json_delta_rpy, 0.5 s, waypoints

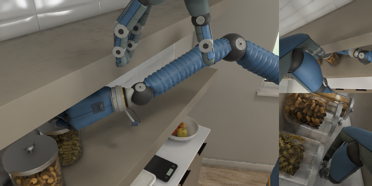R 1047 62 211, 90 -35 -25, 38 92 9, 9, tips 26 50 198, 29 99 200, 11 72 101, -19 69 90. L 662 206 511, 0 0 -100, -100 0 0, 154, tips 26 17 196, 37 -167 198, 7 -168 200, -22 -169 194. Camera 644 711 699, 14 -86 -50, -99 -16 0

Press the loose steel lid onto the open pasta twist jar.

{"right": {"position": {"x": -0.9, "y": 0.0, "z": -13.2}, "rotation": {"roll": -0.7, "pitch": 0.7, "yaw": 0.0}, "grip": 0.00, "thumb": {"thumb_x": 2.8, "thumb_y": 20.9, "thumb_z": -6.0}, "index": {"index_x": 3.9, "index_y": -21.7, "index_z": -6.7}, "middle": {"middle_x": -0.1, "middle_y": -0.2, "middle_z": 0.5}, "ring": {"ring_x": 0.0, "ring_y": 0.1, "ring_z": 0.0}}, "left": {"position": {"x": 0.6, "y": -0.4, "z": -0.2}, "rotation": {"roll": 0.1, "pitch": 0.0, "yaw": 0.0}}}
